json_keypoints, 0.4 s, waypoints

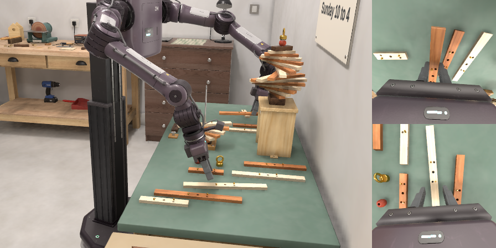R 569 -422 55, 34 15 -93, 39 -92 0, 44. L 553 244 62, -24 -9 -97, 38 -93 0, 23. Base. Camera 924 -1475 627, -36 87 -34, 92 39 2
{"right": {"points": [527.8, -439.4, 166.3, 556.3, -392.4, 55.0, 581.1, -450.9, 54.8]}, "left": {"points": [581.5, 255.4, 178.3, 560.8, 224.1, 62.3, 544.7, 264.0, 62.4]}, "base": [0.0, 0.0, 0.000]}

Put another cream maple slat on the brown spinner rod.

{"right": {"points": [528.2, -439.8, 166.0, 556.6, -392.9, 54.6, 581.5, -451.4, 54.5]}, "left": {"points": [534.2, 153.7, 270.1, 510.2, 128.2, 154.9, 500.1, 145.5, 154.9]}, "base": [-0.1, -0.1, 0.000]}
